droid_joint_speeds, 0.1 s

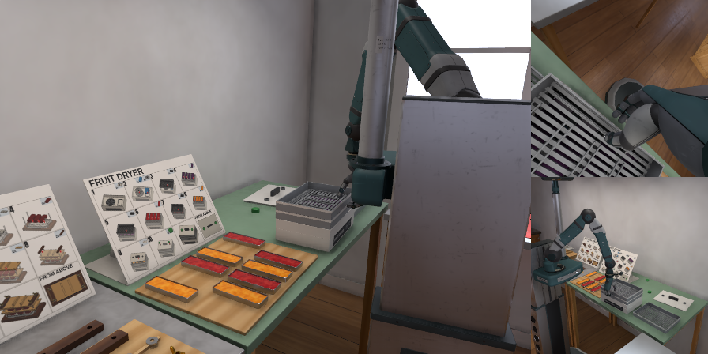R joints -42 38 125 20 141, 349 276 143, 5 56 -83, -14 -81 -56, 29, tips 15 24 125, 24 68 125, 6 68 125. Torso joints 832. Base. Camera -915 96 548, 91 34 -26, 35 -93 2

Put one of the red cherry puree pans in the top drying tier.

[0.00, -0.37, 0.08, 0.29, 0.00, 0.70, 0.000, 0.000, 0.000, 0.000, 0.000, 0.000, 0.000, 0.000, 0.000, 0.000, 0.000, 0.000, 0.00]
